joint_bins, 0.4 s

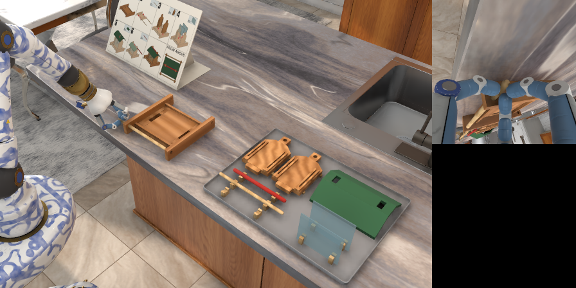R joints -36 22 -11 122 -57 31 82, 514 88 944, 47 -32 -82, 87 -2 50, 8, tips 0 -14 133, 9 7 132, -8 6 131. Torso joints 530. Base. Camera -200 -955 1941, 56 49 -67, 66 -75 0

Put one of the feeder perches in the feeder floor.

128 127 127 130 126 126 130 7 128 128 128 128 128 128 128 128 128 128 128 128 128
